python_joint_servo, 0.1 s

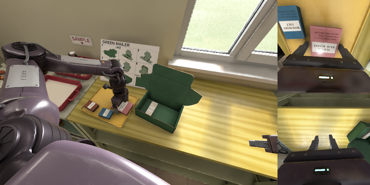R joints 114 77 -103 129 -77 0 122, 439 -271 1059, 33 12 -94, -34 94 0, 35. L joints 99 66 -122 106 -66 -3 42, 423 336 879, 0 0 -100, 100 6 0, 105. Torso joints 768. Base. Head 30 49. Camera 123 39 1476, 57 33 -75, 50 -87 0
right.servo_j([1.983, 1.351, -1.793, 2.244, -1.350, -0.004, 2.123])
right.gripper.move(0.035)
left.servo_j([1.723, 1.144, -2.123, 1.848, -1.155, -0.050, 0.731])
left.gripper.move(0.105)
torso.move(0.768)
base.move(0.000, 0.000, 0.000)
head.move(0.522, 0.852)

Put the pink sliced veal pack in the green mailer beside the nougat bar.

left.servo_j([1.722, 1.142, -2.123, 1.845, -1.154, -0.049, 0.731])
left.gripper.move(0.102)
head.move(0.519, 0.852)
